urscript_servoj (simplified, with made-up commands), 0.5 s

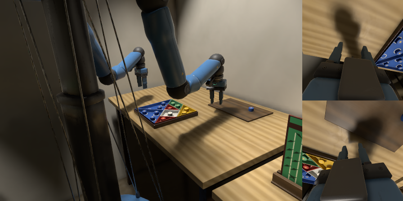R joints 12 11 96 2 -103 -15, 510 -299 67, 7 1 -100, 7 -100 -1, 35. L joints 0 19 93 0 -112 -26, 541 219 108, 0 0 -100, -43 -90 0, 60. Torso joints 716. Base. Camera -586 -640 485, 77 55 -33, 55 -83 -9
right: servoj([0.2038, 0.1994, 1.6686, 0.0265, -1.7999, -0.2629])
right: rq_move(159)
left: servoj([0.0066, 0.3283, 1.6224, -0.0001, -1.9474, -0.4461])
left: rq_move(92)
set_torso([0.716])
set_base([0.000, 0.000, 0.0000])

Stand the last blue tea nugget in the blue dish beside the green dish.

right: servoj([0.4247, 0.4889, 1.2136, 0.0103, -1.6897, -0.8106])
set_base([0.000, 0.000, -0.0001])
